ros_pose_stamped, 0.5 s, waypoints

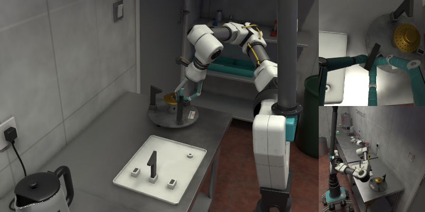R 457 -241 196, 40 -18 -90, -44 -90 -1, 5, tips 0 -15 198, 4 4 197, -4 4 197. Base. Camera 37 989 897, 34 -80 -50, -92 -40 2
pose: {position: {x: 0.4570, y: -0.2415, z: 0.1964}, orientation: {x: 0.949, y: -0.219, z: 0.222, w: 0.046}}
gripper: {position: 0.0051}
thumb: {thumb_x: 0.0000, thumb_y: -0.0154, thumb_z: 0.1980}
index: {index_x: 0.0044, index_y: 0.0042, index_z: 0.1967}
middle: {middle_x: -0.0036, middle_y: 0.0039, middle_z: 0.1968}
base: {forward: 0.0000, left: 0.0000, turn_left: 0.000}

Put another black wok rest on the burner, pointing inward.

pose: {position: {x: 0.4725, y: -0.3023, z: 0.1824}, orientation: {x: 0.888, y: -0.398, z: 0.210, w: 0.090}}
gripper: {position: 0.0121}
thumb: {thumb_x: 0.0000, thumb_y: 0.0041, thumb_z: 0.1909}
index: {index_x: -0.0138, index_y: -0.0076, index_z: 0.1868}
middle: {middle_x: 0.0155, middle_y: -0.0099, middle_z: 0.1859}
base: {forward: 0.0000, left: 0.0001, turn_left: 0.000}
